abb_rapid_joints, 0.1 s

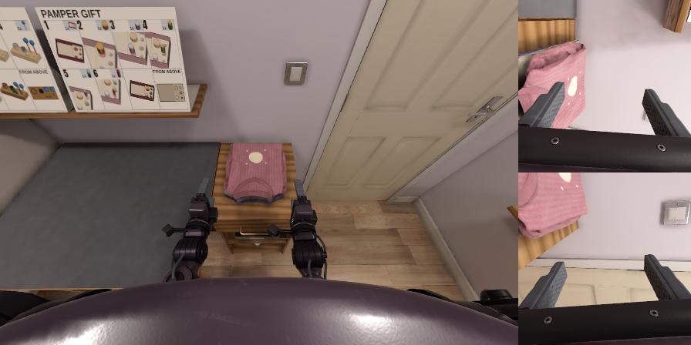R joints -5 37 -69 121 71 -19 -82, 424 -123 229, 97 -1 -22, 22 0 97, 87. L joints -43 3 -13 126 12 -5 84, 432 170 228, 97 -1 -22, 22 0 97, 87. Torso joints 867. Base. Head 0 54. Camera 124 -1 768, 58 0 -81, 0 -100 0
T_ROB_R: MoveAbsJ [-4.8,37.2,-68.7,120.7,70.8,-18.8,-81.6], vmax, fine, tool0;
T_ROB_R: g_MoveTo 87.2;
T_ROB_L: MoveAbsJ [-42.9,2.6,-13.0,126.4,11.9,-5.4,84.4], vmax, fine, tool0;
T_ROB_L: g_MoveTo 87.4;
Set_torso [867.1];
Set_base [0.0,0.0,0.0];
Set_head [0.0,54.3];

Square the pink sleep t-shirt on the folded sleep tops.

T_ROB_R: MoveAbsJ [-6.8,39.8,-66.2,126.4,70.4,-19.6,-84.1], vmax, fine, tool0;
T_ROB_R: g_MoveTo 90.2;
T_ROB_L: MoveAbsJ [-44.2,3.9,-11.3,131.4,11.1,-9.4,85.4], vmax, fine, tool0;
T_ROB_L: g_MoveTo 90.4;
Set_base [0.1,0.0,0.0];
Set_head [0.1,54.4];
